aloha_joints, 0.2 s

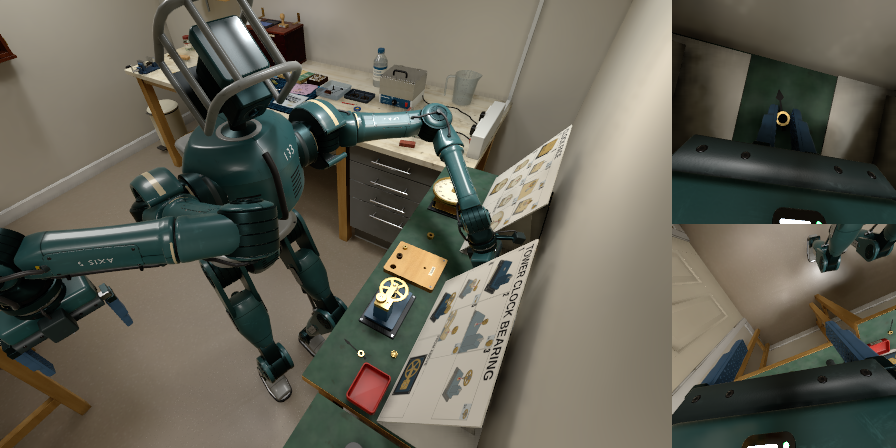R joints 111 -15 68 125 57 99 63, 212 -438 1151, 0 0 -100, 0 100 0, 110. L joints 90 58 -115 90 -119 49 63, 567 381 869, 46 13 -88, 26 -97 -1, 18. Torso joints 409. Base. Camera 694 -318 1671, -53 47 -71, 69 72 -3
[1.579, 1.011, -2.011, 1.577, -2.069, 0.853, 1.101, 0.17, 1.939, -0.256, 1.179, 2.182, 0.997, 1.733, 1.096, 1.00, 0.409, 0.000, 0.000, 0.000]

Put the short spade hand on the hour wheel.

[1.585, 1.018, -2.009, 1.589, -2.069, 0.861, 1.101, 0.00, 1.939, -0.256, 1.179, 2.183, 0.997, 1.733, 1.096, 1.00, 0.409, 0.000, 0.000, 0.000]
